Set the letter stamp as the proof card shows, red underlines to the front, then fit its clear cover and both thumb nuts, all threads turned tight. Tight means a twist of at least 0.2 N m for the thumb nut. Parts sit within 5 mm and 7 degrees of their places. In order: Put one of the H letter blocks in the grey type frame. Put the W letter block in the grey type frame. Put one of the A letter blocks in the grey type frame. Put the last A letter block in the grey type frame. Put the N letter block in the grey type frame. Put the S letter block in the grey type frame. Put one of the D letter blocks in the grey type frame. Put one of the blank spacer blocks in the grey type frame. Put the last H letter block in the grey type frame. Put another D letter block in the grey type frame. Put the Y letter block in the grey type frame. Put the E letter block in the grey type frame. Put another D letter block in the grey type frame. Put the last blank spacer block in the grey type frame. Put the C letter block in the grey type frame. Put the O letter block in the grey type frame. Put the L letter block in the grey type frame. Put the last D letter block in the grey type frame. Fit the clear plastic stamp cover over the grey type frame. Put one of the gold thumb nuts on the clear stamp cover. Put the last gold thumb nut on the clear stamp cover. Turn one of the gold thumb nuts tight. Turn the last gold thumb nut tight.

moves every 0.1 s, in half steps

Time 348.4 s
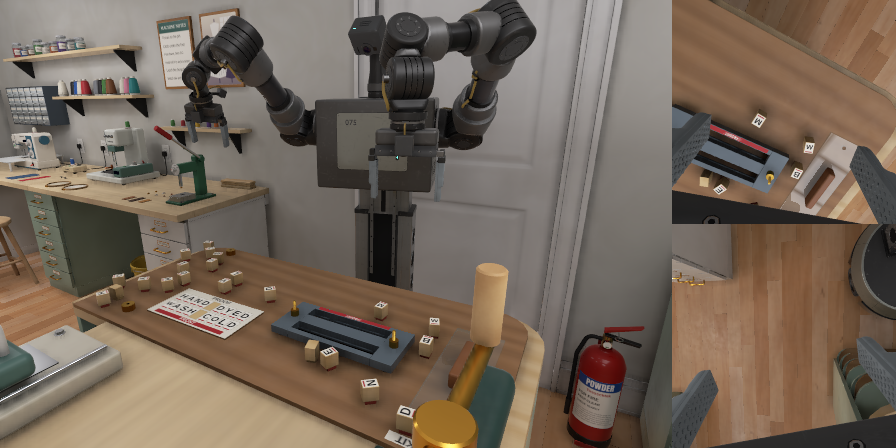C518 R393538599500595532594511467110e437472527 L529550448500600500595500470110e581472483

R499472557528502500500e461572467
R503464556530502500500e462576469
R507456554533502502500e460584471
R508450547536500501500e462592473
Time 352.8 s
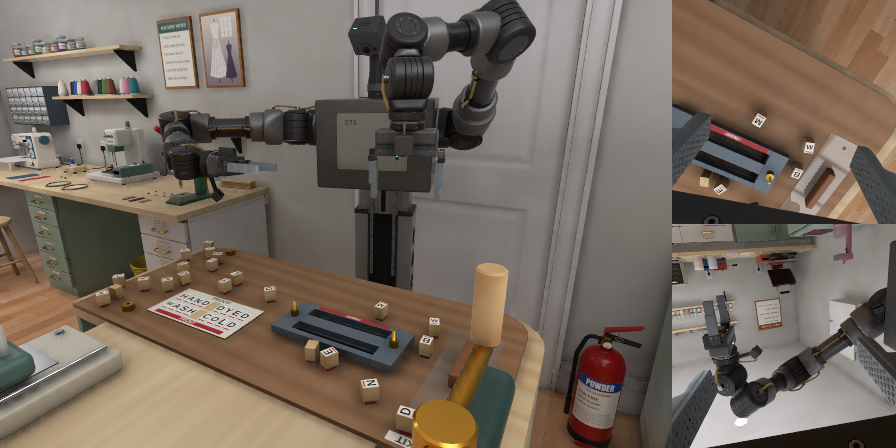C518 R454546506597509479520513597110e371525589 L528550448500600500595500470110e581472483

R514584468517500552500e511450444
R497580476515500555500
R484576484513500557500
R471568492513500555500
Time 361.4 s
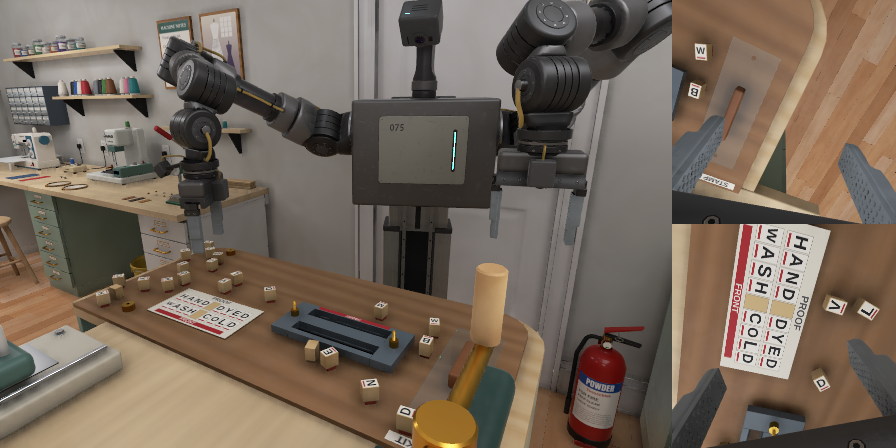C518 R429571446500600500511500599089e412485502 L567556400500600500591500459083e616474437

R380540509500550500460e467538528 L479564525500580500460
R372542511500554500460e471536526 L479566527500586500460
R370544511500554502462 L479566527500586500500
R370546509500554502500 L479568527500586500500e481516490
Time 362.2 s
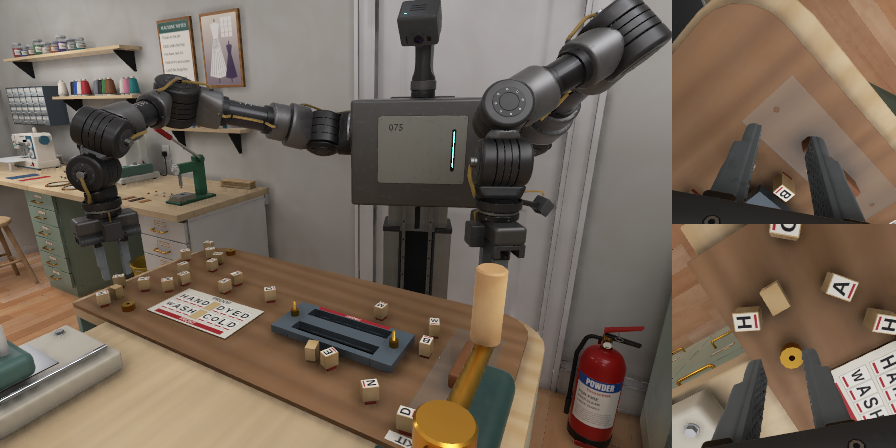C518 R379590450501600500575499566029e403503505 L558583411501600500498500400036e610482432

R432540503500530502500 L490552515500548502500e488534485
R456526500498520502500 L495536509500532502500e498534484
R480510499 L501518504e505524489
L500504502500504500500e501508496
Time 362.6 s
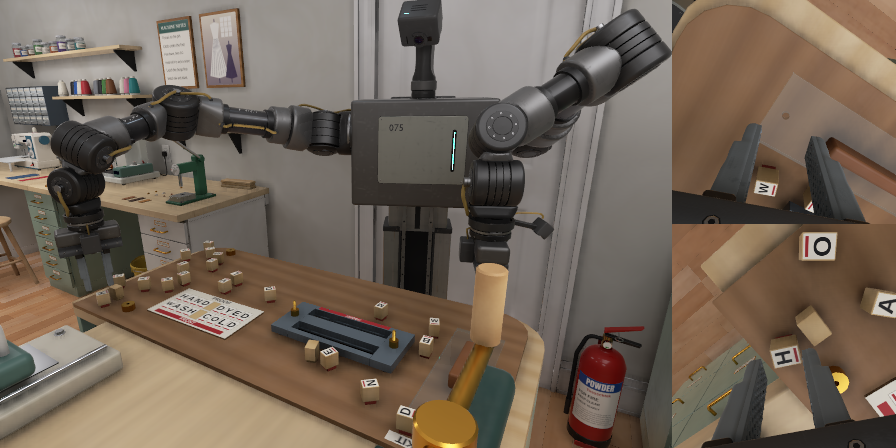C518 R370595451501600500583500556029e403510501 L557590412500600500478500402036e608488430

hold
hold
hold
R502514502
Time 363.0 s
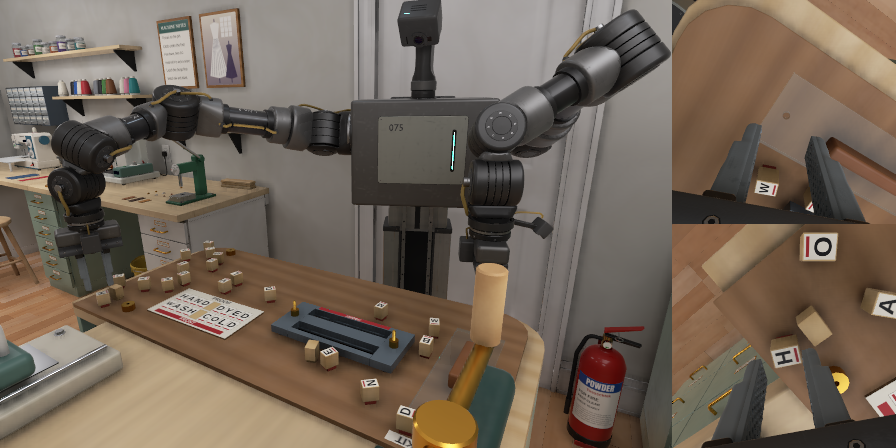C518 R370595451500600500583500556029e403510501 L557590412500600500478500402036e608488430

R502526504500500502500
R501532504
R500526502e496526499
R500518502e498522496
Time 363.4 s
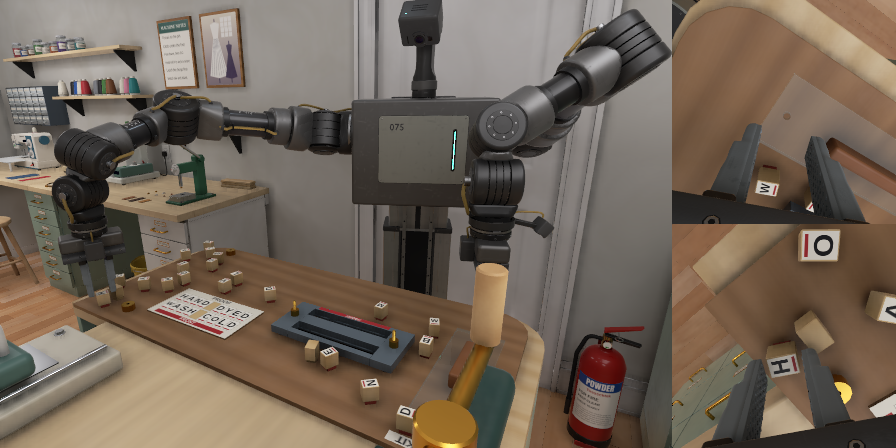C518 R371598451500600500583501556029e403513501 L558589412500600500478500402036e608488430

R498520502500500500491e498516498
Re497508504
R494520503500500500500
hold
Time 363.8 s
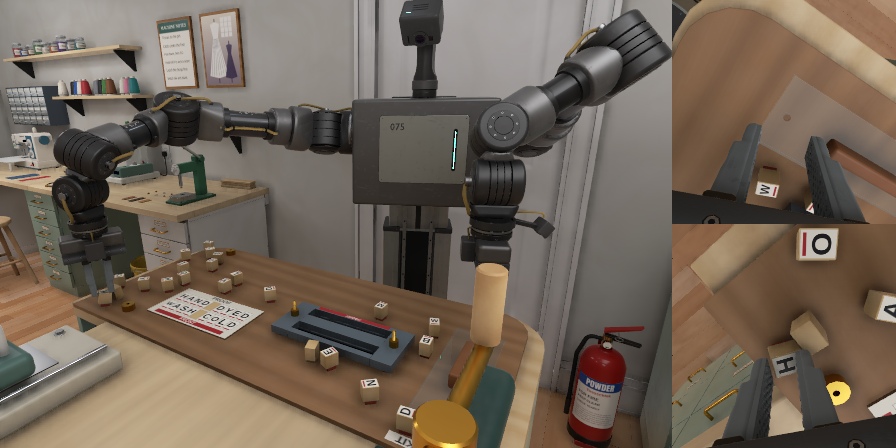C518 R371599451500600500583500556020e403513501 L558590412500600500478500402036e608488429

R494518503
R496506502
R498490502
R506466497
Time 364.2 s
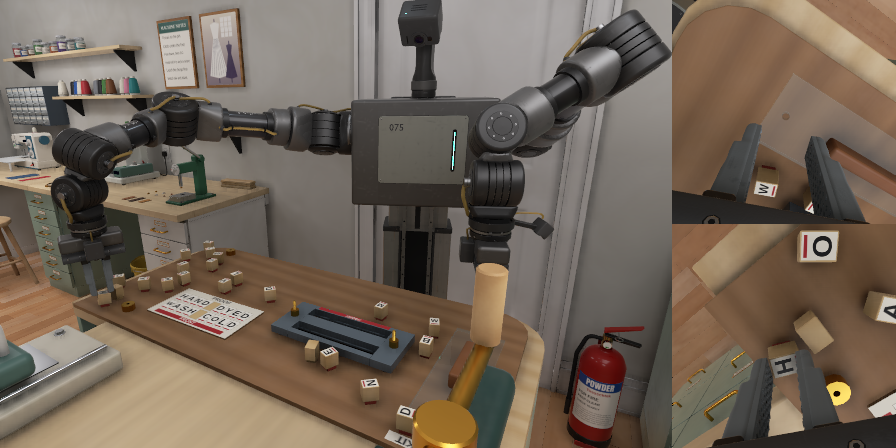C518 R371598451500600500583500556020e403513501 L557590412500600500478500402036e608488429

R523444491498498500500
R556448481498496502500
R585466471498492502500
R606484462498490502500e504480501
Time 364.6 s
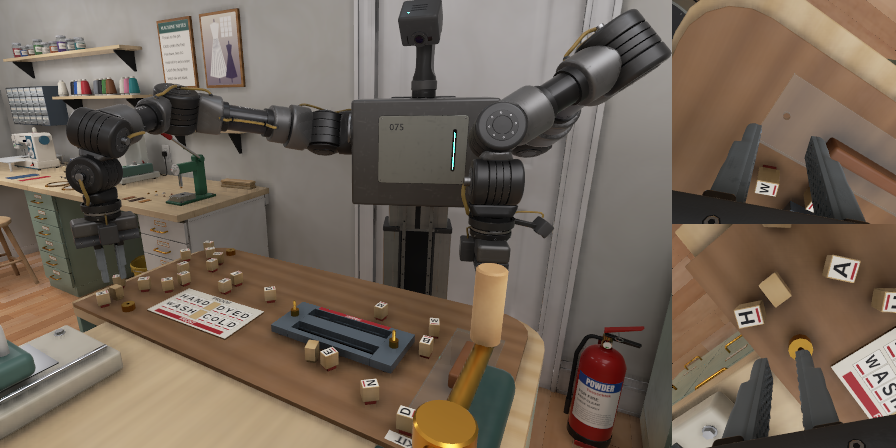C518 R384589447499600499580502560020e402508504 L557590412500600500478500402036e608488430

R615490457496490501500e509480491
R619492456496490501500
R625492456496488502500
R626494458498488502500
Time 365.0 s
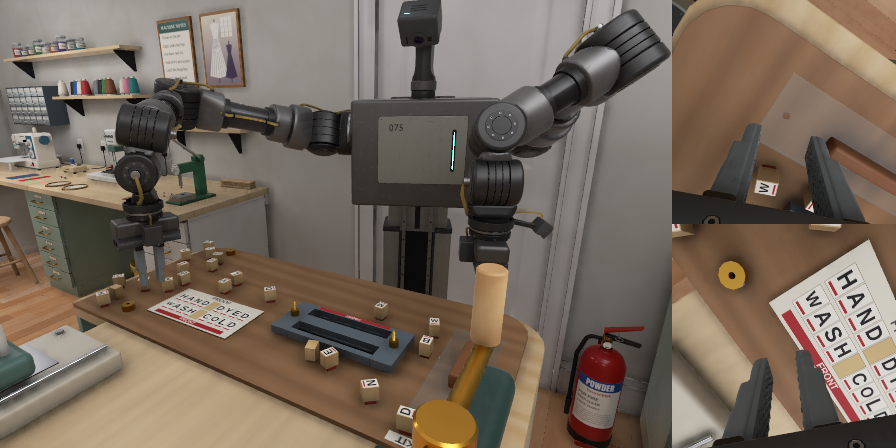C518 R408587438497600496575505565020e405505500 L557590412500600500478500402036e608488430

R627496453498488500500
R625498454498490500500e543474442
R623498456496490501500e552466437
R622496458496490502500
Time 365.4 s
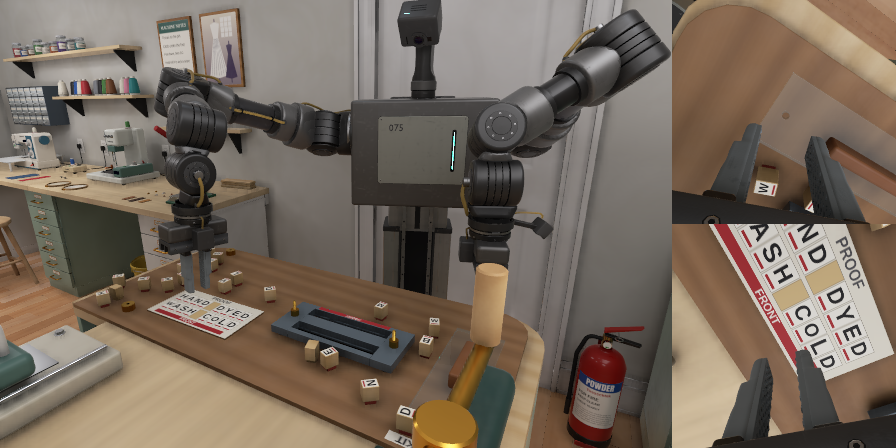C518 R433587428496600494570507571020e413500488 L557590412500600500478500402036e608488430

R625498456496488502500
R621502456496488502500
R621504456498490502500e574494430
R623504456498490500500e582492431
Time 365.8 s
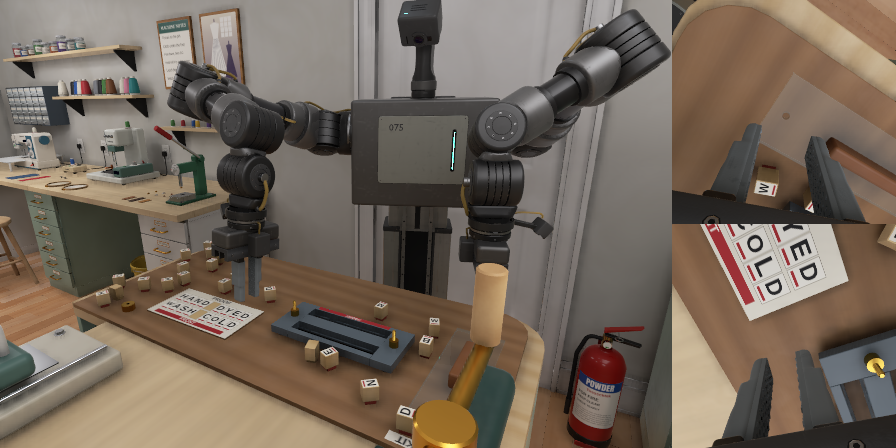C518 R458587419494599492565510575020e426499474 L557590412500600500478500402036e608488430

R625504454496490502500
R625504456496488502500
R623506456496488502500
R623508456496488502500
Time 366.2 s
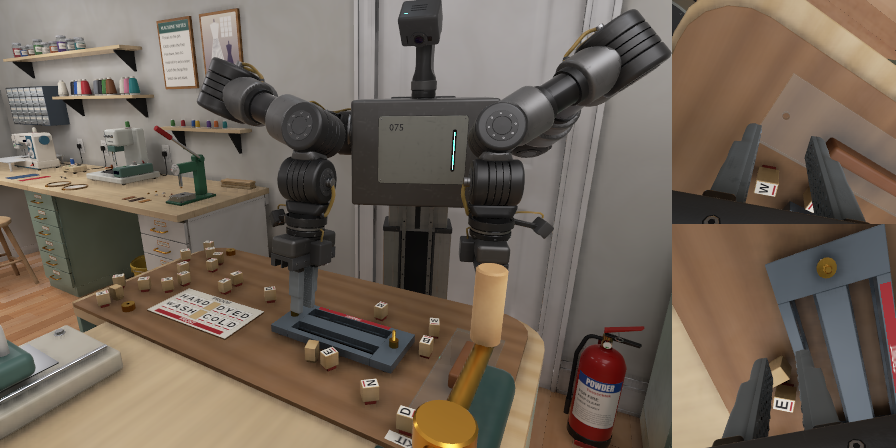C518 R483588410493599489558513580020e446499460 L557590412500600500478500402036e608488430

R618510459496490502500e609508452
R608512462496490502500e606508460
R593516468498492502500e593512470
R564516478498494502500
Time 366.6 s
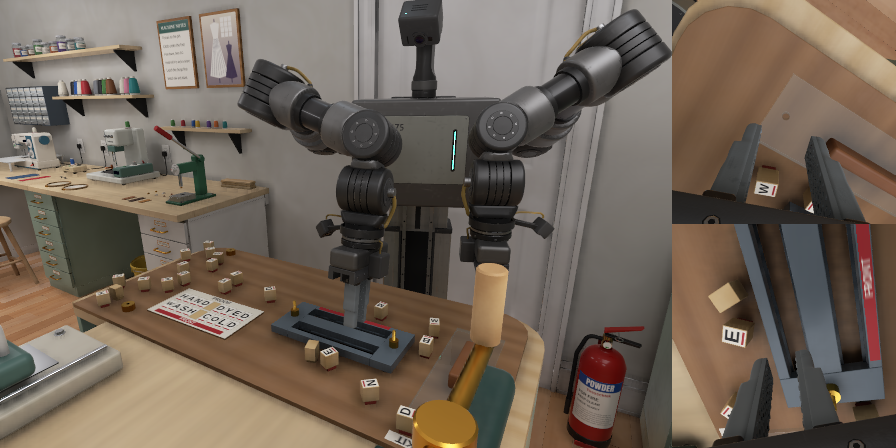C518 R504591403491599488553515584020e467501452 L557590412500600500478500402036e608488430

R540514485
R517508492 L498500500
hold
hold
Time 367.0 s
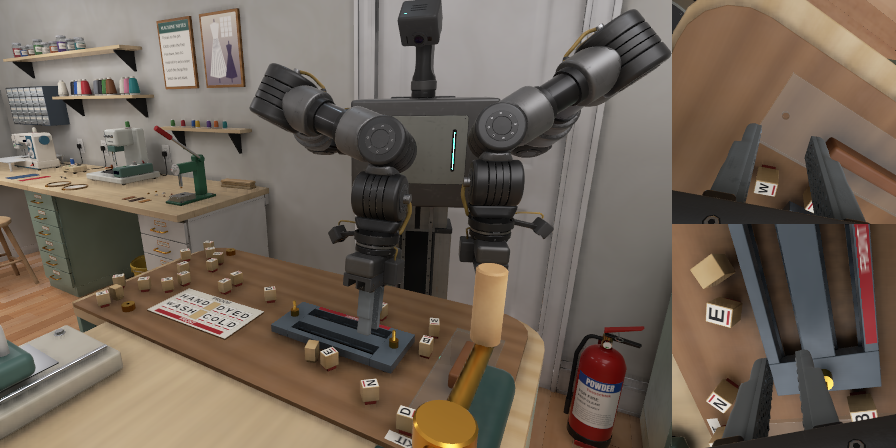C518 R507592401491599487552516584020e473503450 L557590412500600500478500402036e608488430

hold
hold
R485498506500500498509
R462496515500502498500
R427494528502506498500
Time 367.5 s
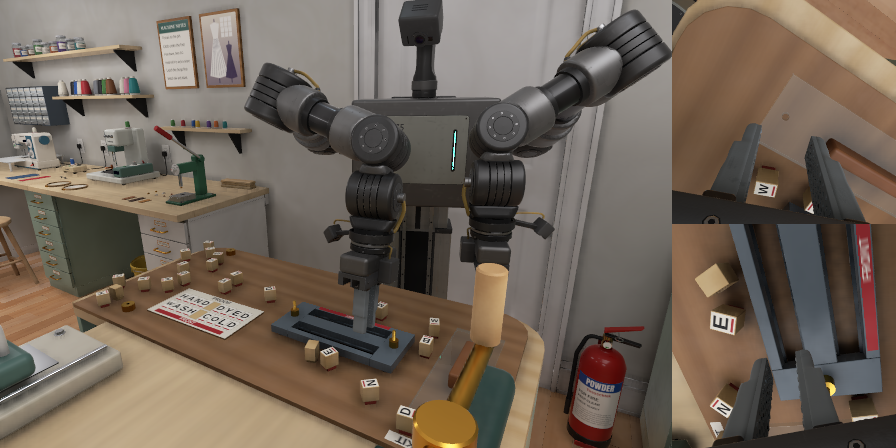C518 R504592402492599487553515584020e468502451 L557590412500600500478500402036e608488429

R398492537502510498500
R379492544503512496500e387486545
R369492547503512496500
R367494549504512498500
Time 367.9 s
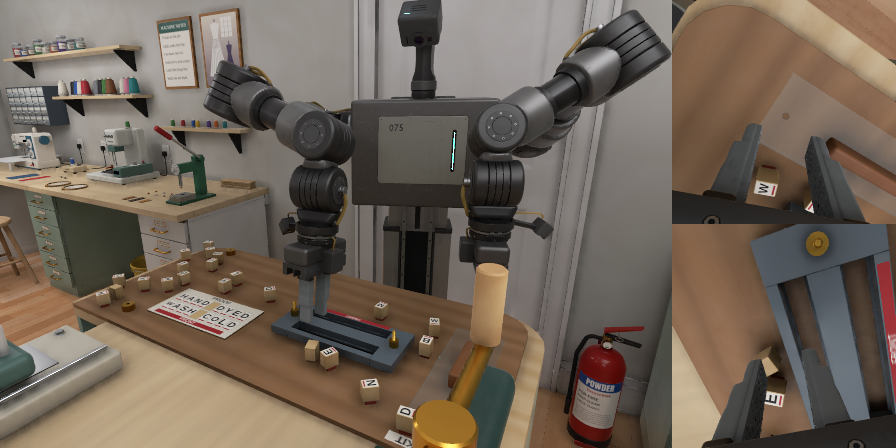C518 R481591411494599489559513580029e447500460 L557590412500600500478500402036e608488430

R367494549504512498500
R371496547504510498500e404498569
R371498547504510498500e413500572
R371500547504512498500e419504575
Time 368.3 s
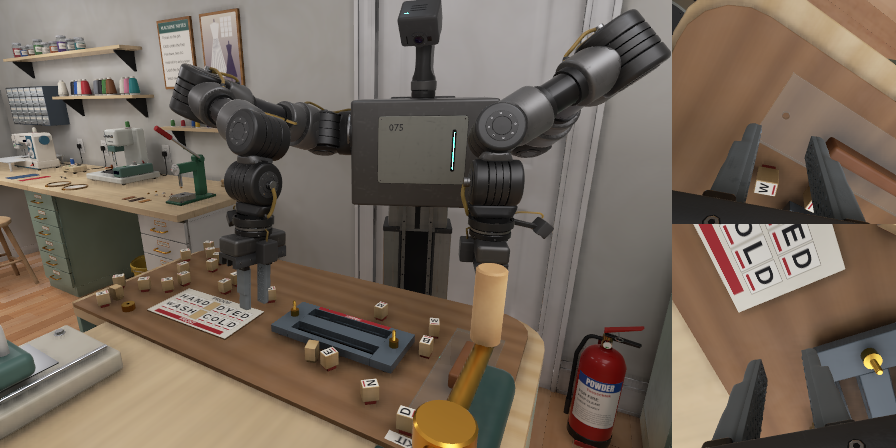C518 R455590420495599491565510575029e426500474 L557590412500600500478500402036e608488430

R369500547504512498500e425508576
R367502547504512498500e433510575
R369502547504512498500e443510572
R369506549504512498500e450514567
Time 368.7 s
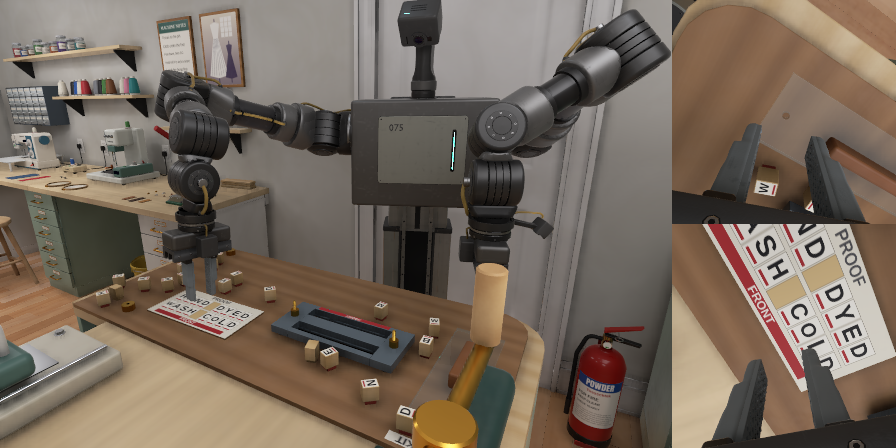C518 R428590430497600494572506570029e412502489 L557590412500600500478500402036e608488430

R369506547504512498500e458514562
R369508547504512498500e467514553
R369508547504512498500e473514544
R369510549504512499500e480514533
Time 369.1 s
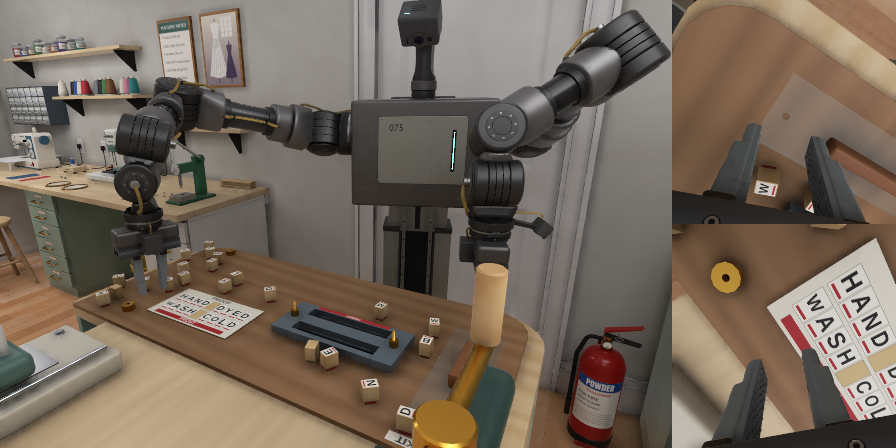C518 R401592440499600497577503564029e404505501 L557590412500600500478500402036e608488430

R373510547504512499500
R381512544504510499500
R396512538502510500500
R425510526
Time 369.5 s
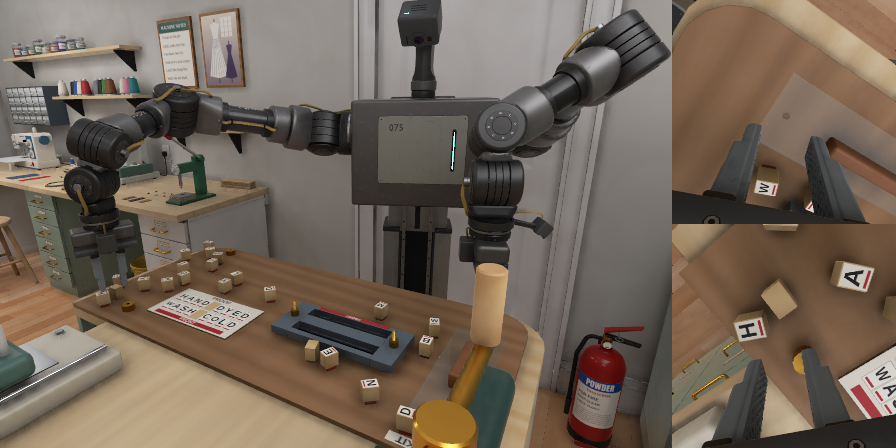C518 R377594449500600499582500558029e402509503 L557590412500600500478500402036e608488430

R451506514502504500500
R481504507
R496500501500502502500
hold
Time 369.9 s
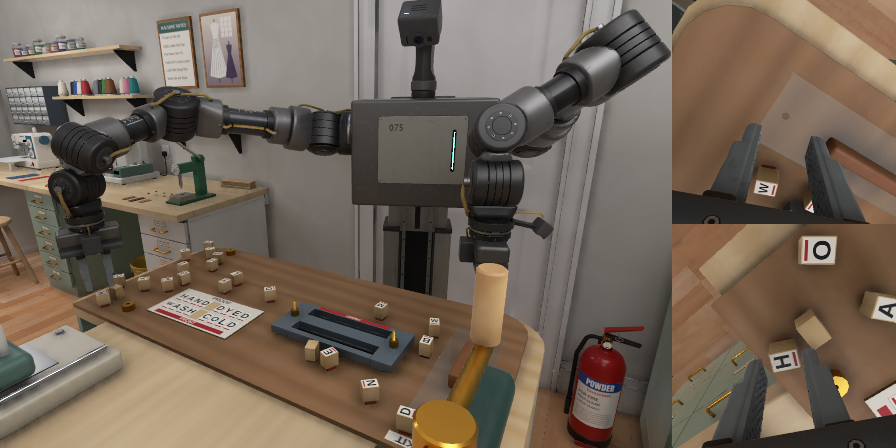C518 R370595451500600500583500556029e403510502 L557590412500600500478500402036e608488430

hold
R500500500
R500506500
R500516500500498500500
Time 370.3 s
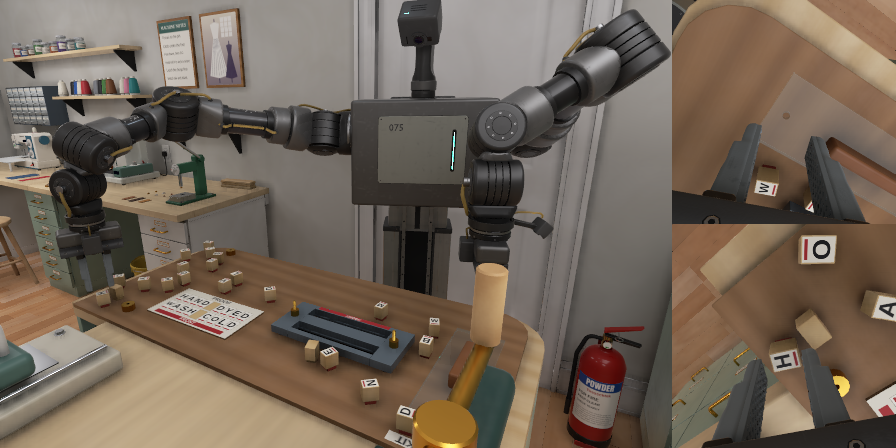C518 R370596451500600500583500556029e403510502 L557590412500600500478500402036e608488430

R500522502
R500522502
R500518500
R500516500
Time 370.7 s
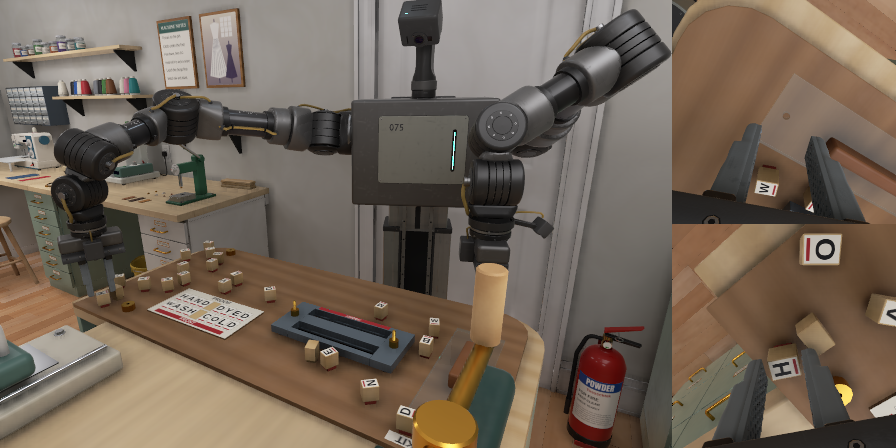C518 R371598451500600500583500556029e403512502 L557590412500600500478500402036e608488429

R500518500
hold
R498518502500500500492
R496518502
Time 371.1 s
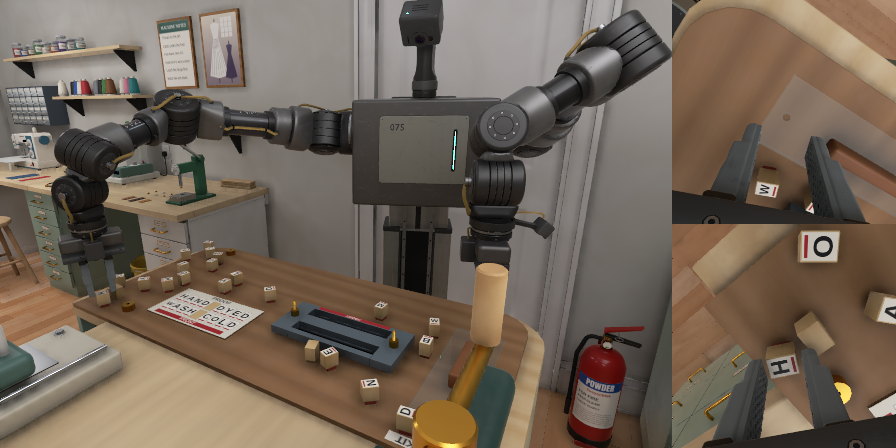C518 R371598451500600500583500556029e403512501 L558590412500600500478500402036e608488429

hold
R496518501
R496512501
R496498501
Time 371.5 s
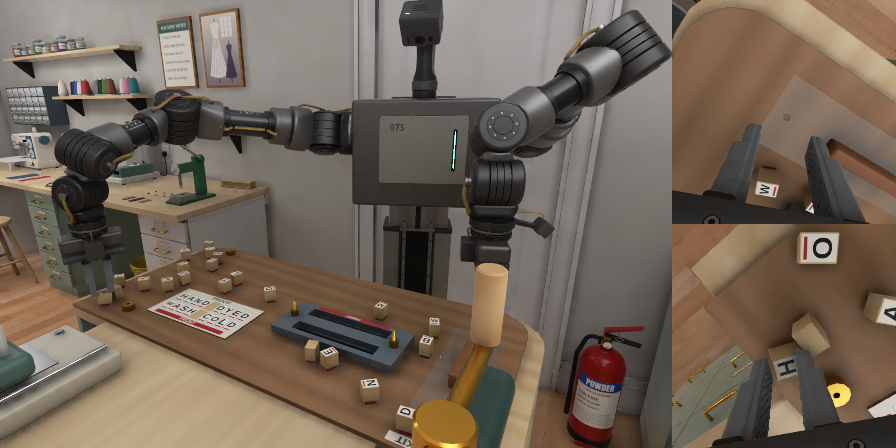C518 R371598451500600500582500557021e403512501 L558590412500600500478500402036e608488430

R496478501
R498454500
R502450500
R504468499
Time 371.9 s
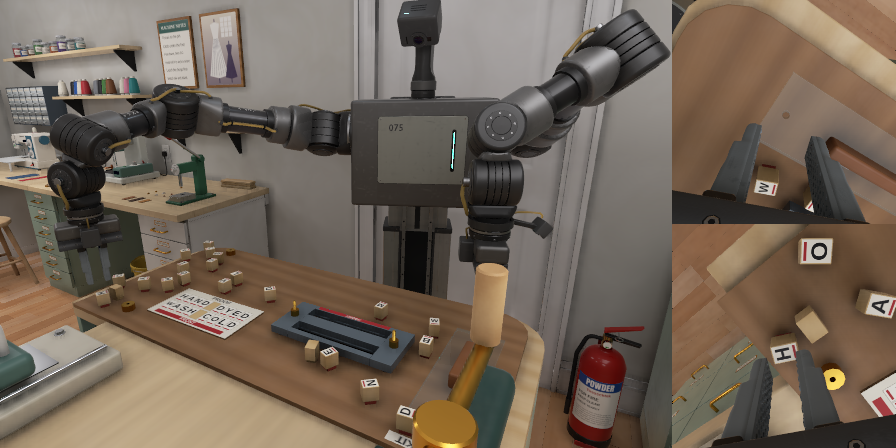C518 R371591452500600500583500556021e403509502 L557590412500600500478500402036e608488430

hold
hold
hold
hold
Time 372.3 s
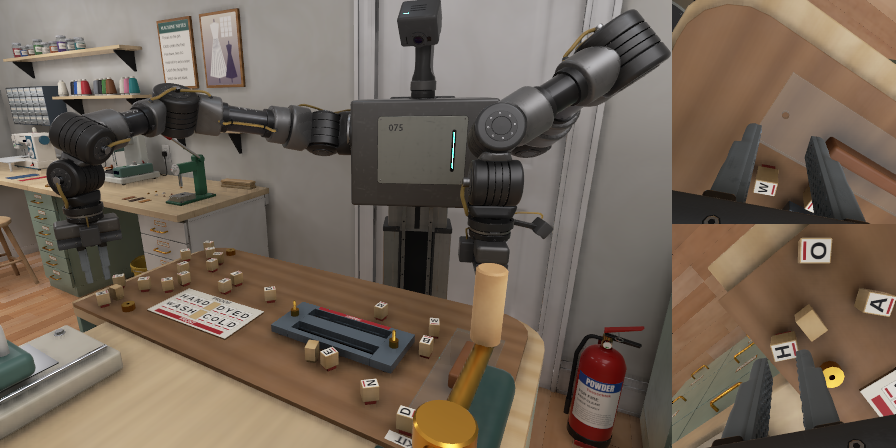C518 R370591451500600500583500556021e403508502 L557590412500600500478500402036e608488430

hold
R502498502
R500498502
hold
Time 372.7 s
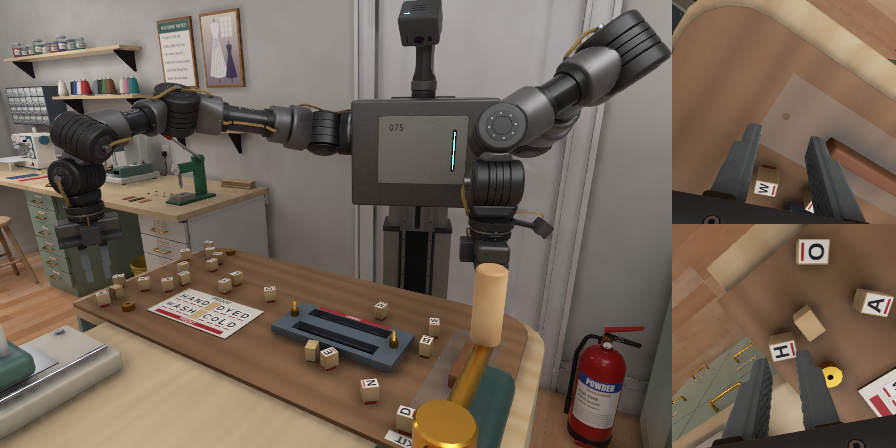C518 R371591452500600500583500556021e403508502 L557590412500600500478500402036e608488430

hold
hold
hold
R517500508500504500510
R537502517500508500500
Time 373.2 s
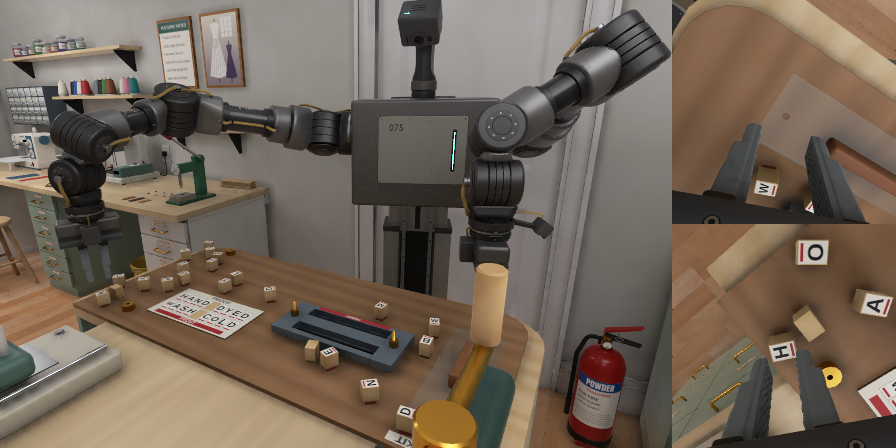C518 R371591452500600500583500556021e402508504 L557590412500600500478500402036e608488430

R571506535500516500500
R597508550500522500500
R606512553500522500500
R597516548500520498500
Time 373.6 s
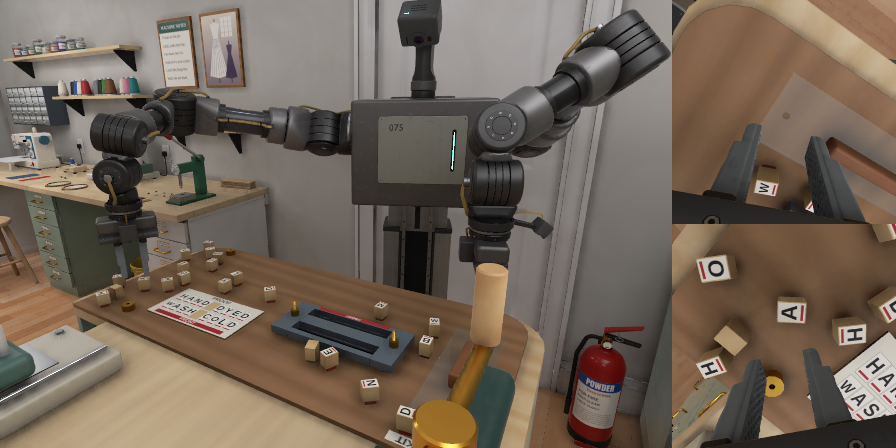C518 R386592459499600500589501546031e397510519 L557590412500600500478500402036e608488430

R573518535502516498500
R547514522502512498500
R522508511
hold
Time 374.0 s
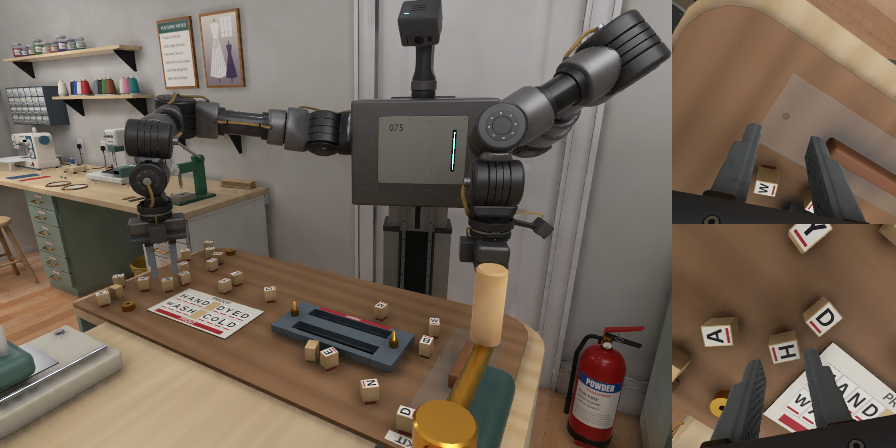C518 R399595466499600500593500537031e395513524 L557590412500600500478500402036e608488430

hold
hold
hold
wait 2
R500502500
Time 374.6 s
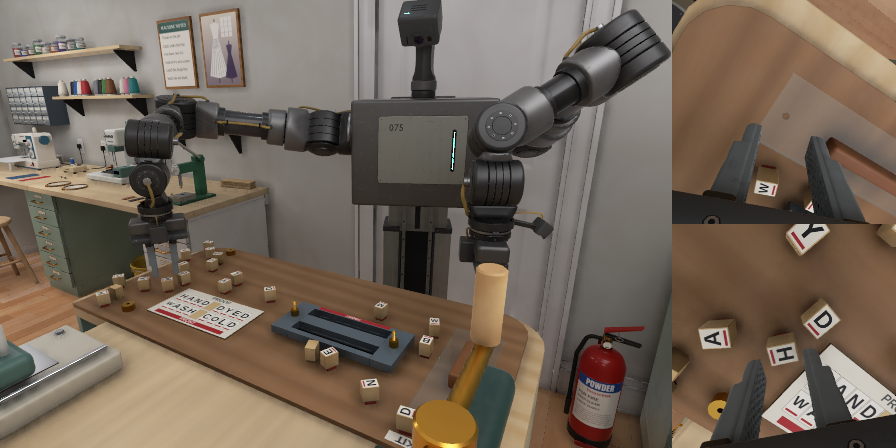C518 R399595466500600500593500537031e395513524 L557590412500600500478500402036e608488430

hold
hold
hold
R502510498
R501520496
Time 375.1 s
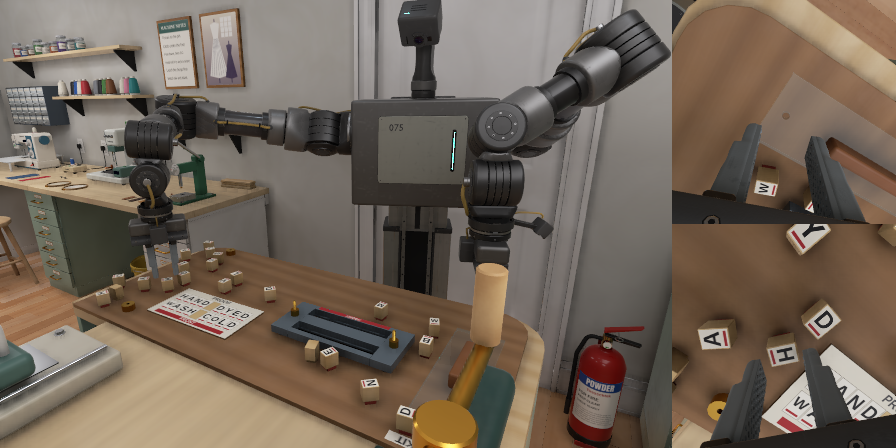C518 R399596466500600500593500537031e395513524 L557590412500600500478500402036e608488430

R502522498
R500518500
R500514500
R500510500
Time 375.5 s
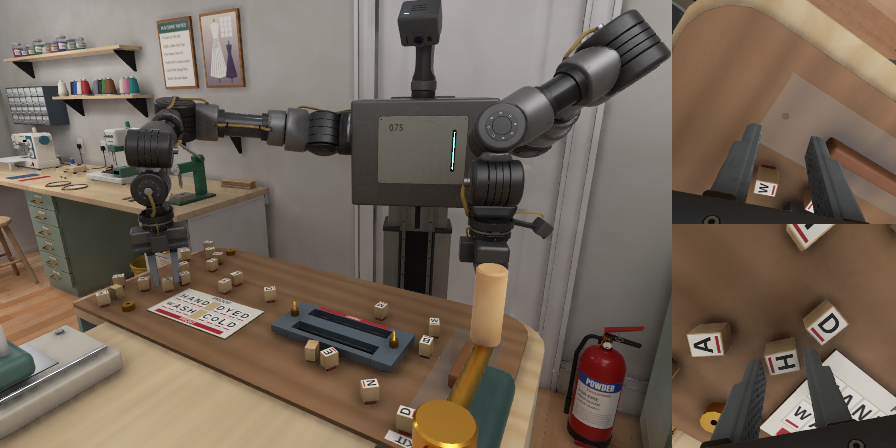C518 R399600465500600500593500537031e395515523 L557590412500600500478500402036e608488430

hold
R500500500500500500490
hold
hold
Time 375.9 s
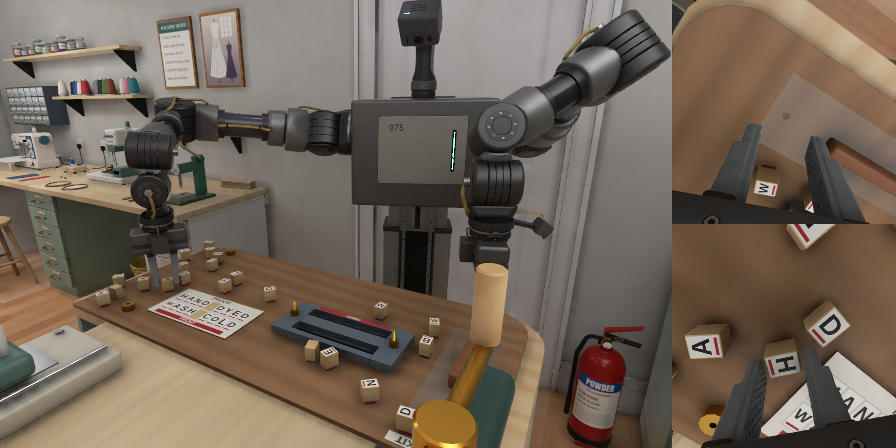C518 R399601465500600500593500537030e395515523 L557590412500600500478500402036e608488430

hold
R502498500
R502486500500500500496
R502466500500498500500
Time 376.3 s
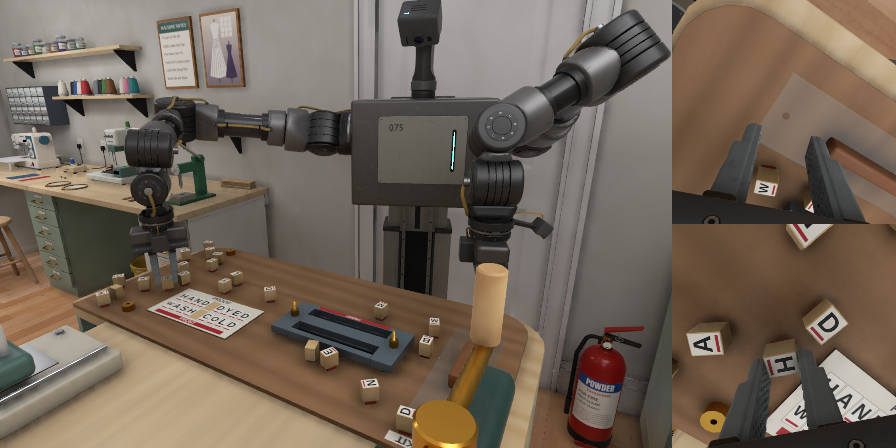C518 R400599465500600500593500537024e395515523 L557590412500600500478500402036e608488430

R511440494498488500500
R526426486498474500500e509456493
R551434471498450502500e518438471
R571452457500430502500
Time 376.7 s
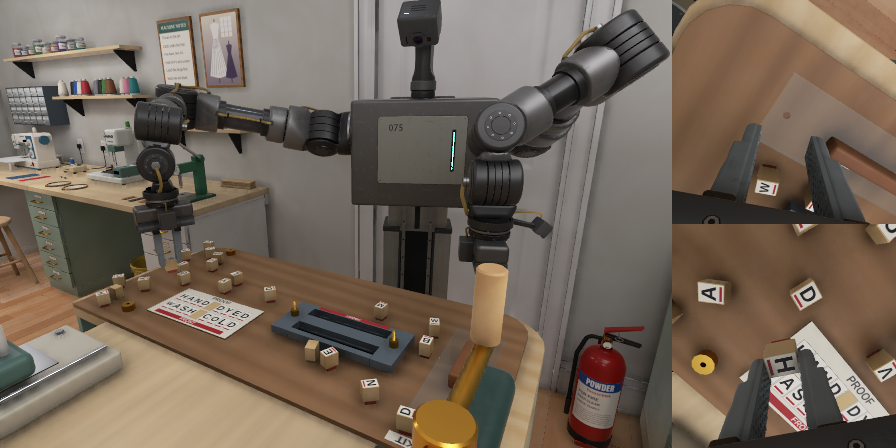C518 R406586461499600499581501559024e397507521 L557590412500600500478500402036e608488430

R586474449501414504500
R594488444498406502500
R594494445498404502500e533468431
R596492445498404502500e539468428
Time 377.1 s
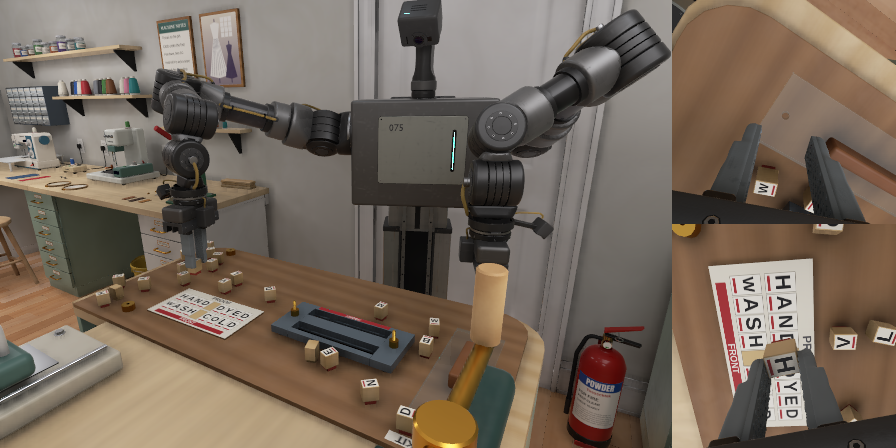C518 R425583450498600497529503596024e403500508 L557590412500600500478500402036e608488430

R596494445499404504500e545470426
R598496445499404506500e551476423
R596496445499406506500e557474424
R595496443499406506500
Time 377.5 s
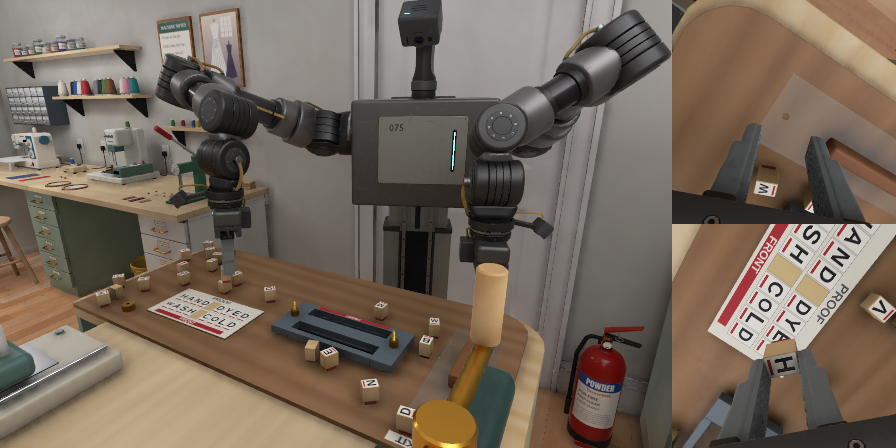C518 R444582439496600495462503593024e413494492 L557590412500600500478500402036e608488430

R594498444499404506500
R594500445501404506500
R594500445501406508500
R595500443501406508500
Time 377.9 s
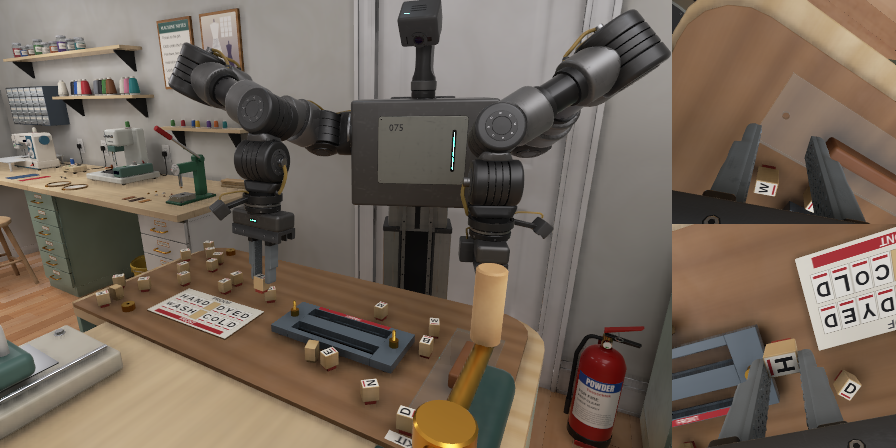C518 R463582427495600493413499549024e428491477 L557590412500600500478500402036e608488430

R596502445501404510500
R594504445501404510500
R596504445501404510500
R594506445501406510500e597490453
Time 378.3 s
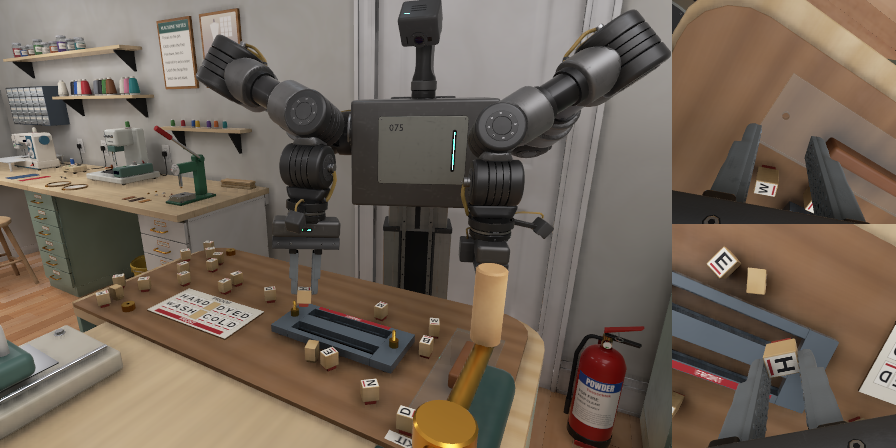C518 R483583416493599491402492484024e446489464 L557590412500600500478500402036e608488430

R592506446502406512500
R592510446502406512500
R584524451504416512500
R573538456501426510500
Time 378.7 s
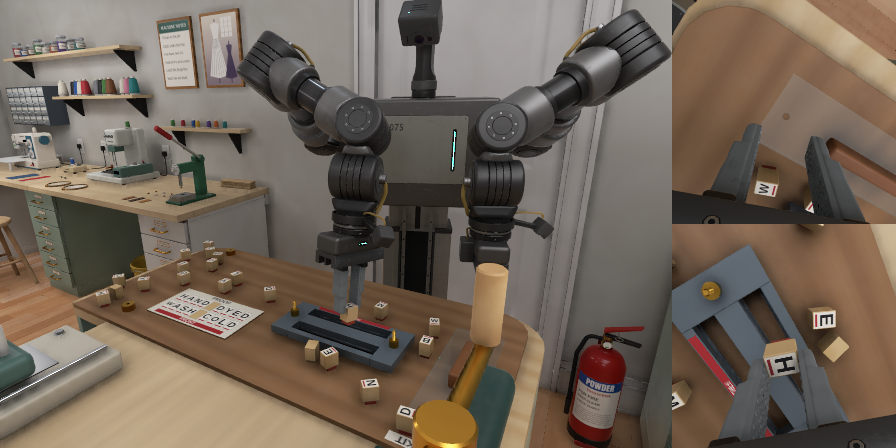C518 R501587405492599488431486429024e467490456 L557590412500600500478500402036e608488429

R552536469501446508500
R532528482501466504500
R513514492500484502500
R502504498
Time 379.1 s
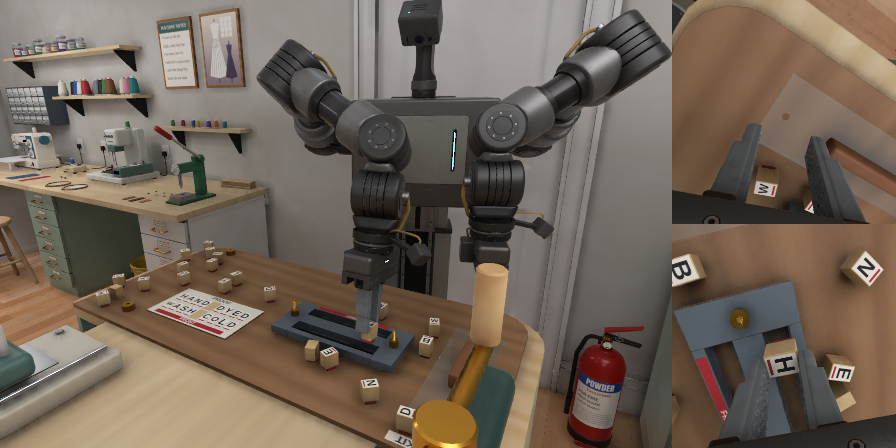C518 R507592402491599487448485416024e476494452 L557590412500600500478500402036e608488429

hold
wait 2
R500502502
R500508502502500498500
R498512502
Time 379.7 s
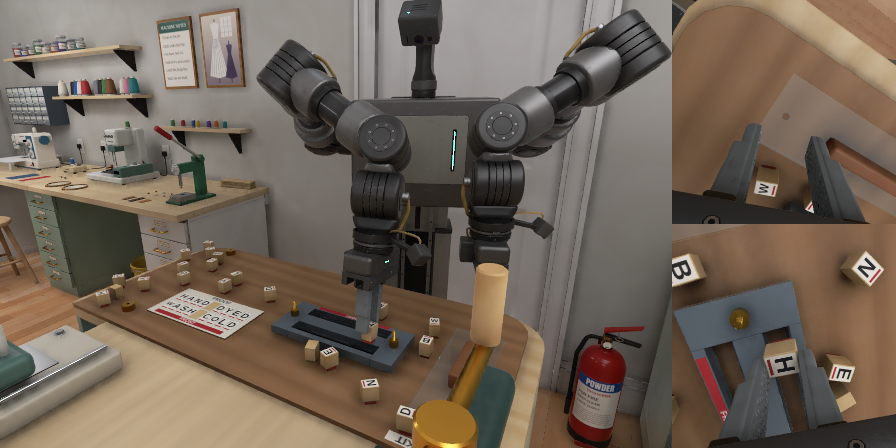C518 R507592402492599487448485416024e476494452 L557590412500600500478500402036e608488429

R498512500502500498500
R500512500
R500512500
R500512500
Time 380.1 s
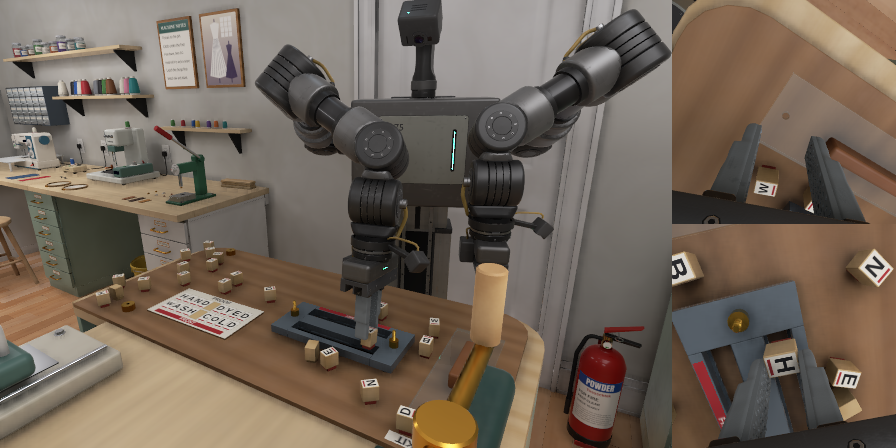C518 R507595402493599488448486416024e476496452 L557590412500600500478500402036e608488429

R500510500
R500510500
R502508502
R502504504
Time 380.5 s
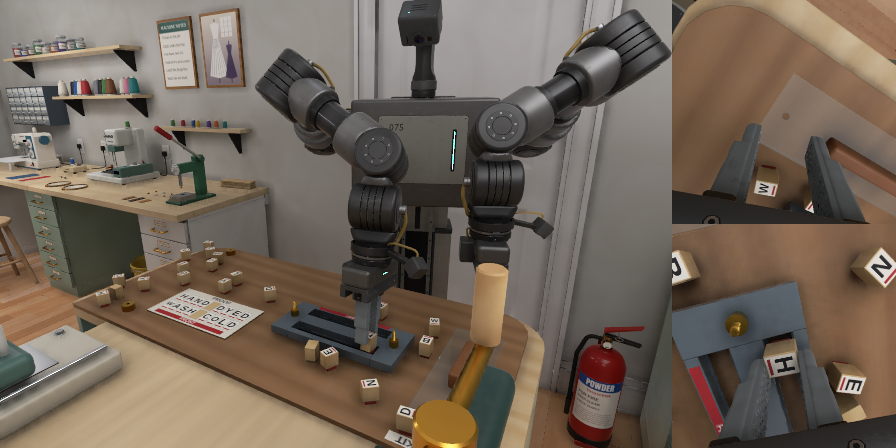C518 R507597402493599488448486416024e476497451 L557590412500600500478500402036e608488429

R504504503504500498500
R502506500507500495500
R504508498511500493500e495522495
R504510498513500492500e495530493
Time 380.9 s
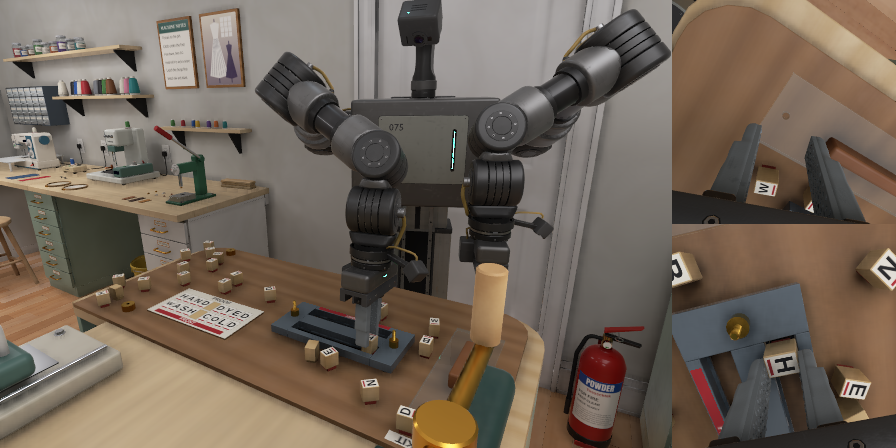C518 R507598402496600492448491415024e476500451 L557590412500600500478500402036e608488429

R504510498515500492500e499532492
R502508498513500492500e501524494
R502504498509500495513e503518496
R500502500
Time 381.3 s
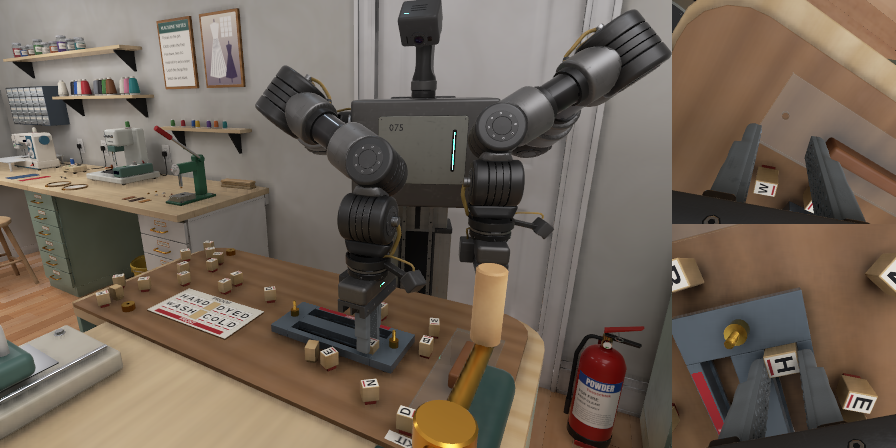C518 R507600401501600500447501415024e476505449 L557590412500600500478500402036e608488430

R500502502502500500500
R498500500
hold
hold
